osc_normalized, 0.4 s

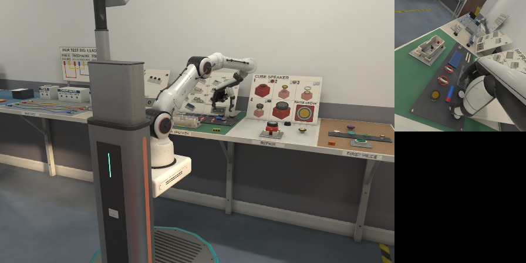R 709 -30 84, 1 2 -100, -4 100 2, 52, tips 21 16 177, 22 117 178, 8 62 105, -14 57 94, -30 55 85. Base. Camera -1016 -778 493, 84 45 -29, 47 -88 0

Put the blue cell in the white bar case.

[0.027, -0.024, 0.001, 0.003, 0.004, 0.059, 0.23, 0.000, 0.000, 0.000, 0.000, 0.000, 0.000, 0.000, 0.000, 0.000, 0.000, 0.000, 0.000, 0.000, 0.000, 0.000, 0.000, 0.000, 0.000]
